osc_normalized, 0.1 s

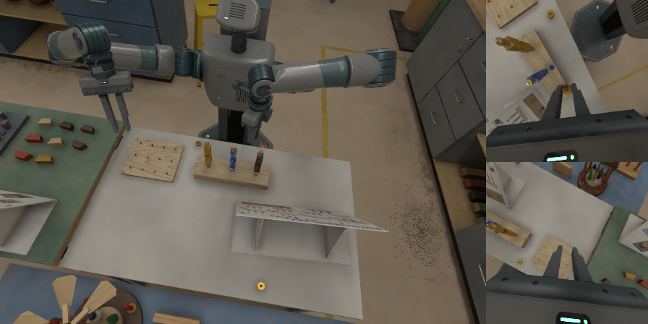R 533 -302 1089, 37 13 -92, 34 -94 0, 25. L 431 116 1012, -1 1 -100, -94 35 1, 24. Base. Camera 998 110 1756, -52 -2 -85, -15 99 7

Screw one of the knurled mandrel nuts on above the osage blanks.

[0.000, -0.002, -0.001, 0.003, 0.001, 0.000, 0.62, 0.014, -0.140, 0.053, -0.002, 0.003, 0.021, 1.00, 0.000, 0.000, 0.000]
